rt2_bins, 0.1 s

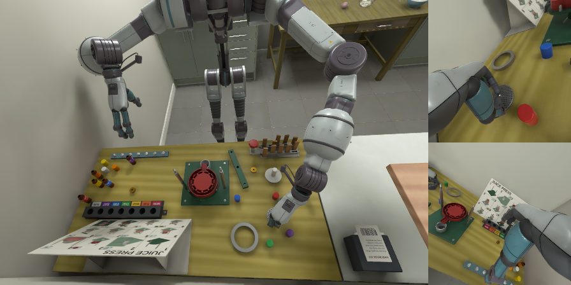R 538 -352 346, 1 0 -100, 100 0 1, 119, tips 21 -23 146, 30 139 148, 6 140 149. L 850 206 3, 7 -5 -100, -76 64 -8, 0, tips 24 -42 132, 27 -70 135, 9 -54 82. Base. Camera 1045 54 899, -55 -12 -82, -2 99 -13

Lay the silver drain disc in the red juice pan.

0 128 128 128 128 128 128 0 128 128 128 128 128 128 128 128 128 128 128 130 128 128 128 255 128 128 128 128 128 128 128 128 128 128 128 128
